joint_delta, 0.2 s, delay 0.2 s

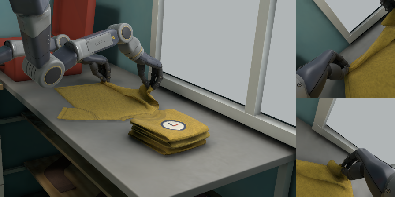R joints -51 31 35 74 -32 -60 21, 577 -3 70, 9 0 -100, 100 -3 9, 0, tips 16 41 123, 22 56 126, 4 55 125, -13 51 122, -28 53 109. L joints 9 -3 3 93 21 -35 -24, 518 245 26, 35 -1 -94, -94 3 -35, 0, tips 16 -49 121, 21 -57 126, 3 -52 124, -12 -48 122, -28 -50 109. Torso joints 600. Base. Camera -205 -1252 527, 50 80 -33, 86 -51 5

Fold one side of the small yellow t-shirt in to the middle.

R445434494588504470540500t501507498i499494498m500498500r500499500l500500500 L500518498503465450532500t505469480i498527487m502510494r500500500l501499500 B500500500
